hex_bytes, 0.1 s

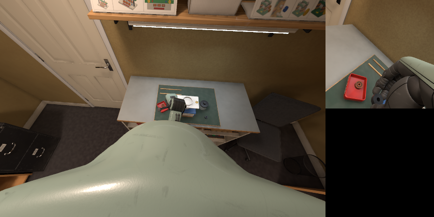R 48 725 411, 0 100 1, -9 -1 100, 18, tips 19 37 148, 31 74 150, 8 74 150, -13 51 67. Camera 915, 0 88 48, 100 0 0

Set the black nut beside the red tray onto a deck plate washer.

7C182773B8087F9716F83800800800800800800800800800800800800
